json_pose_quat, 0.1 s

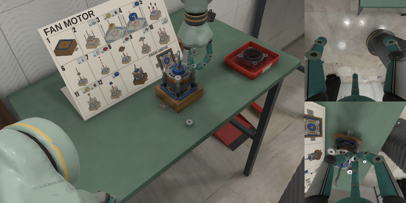R 531 -285 131, 0 0 -100, -70 72 0, 14, tips 0 -15 146, 12 7 146, -14 8 146. L 539 290 231, 0 0 -100, 0 -100 0, 142, tips 0 82 147, 71 -41 147, -71 -41 147. Base. Camera 377 362 676, 29 -63 -72, -93 -35 -7
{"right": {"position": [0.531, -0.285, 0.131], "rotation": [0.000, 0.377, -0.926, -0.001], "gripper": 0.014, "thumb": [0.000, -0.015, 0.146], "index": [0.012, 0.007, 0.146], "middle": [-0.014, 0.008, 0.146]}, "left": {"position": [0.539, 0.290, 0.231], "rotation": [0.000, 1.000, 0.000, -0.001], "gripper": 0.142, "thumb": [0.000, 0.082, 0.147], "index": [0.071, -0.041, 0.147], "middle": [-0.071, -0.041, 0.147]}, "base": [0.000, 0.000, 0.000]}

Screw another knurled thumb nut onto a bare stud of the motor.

{"right": {"position": [0.531, -0.285, 0.126], "gripper": 0.000, "thumb": [0.000, -0.009, 0.143], "index": [0.004, 0.002, 0.142], "middle": [-0.005, 0.003, 0.141]}, "left": {"rotation": [0.000, 1.000, 0.000, 0.000]}}
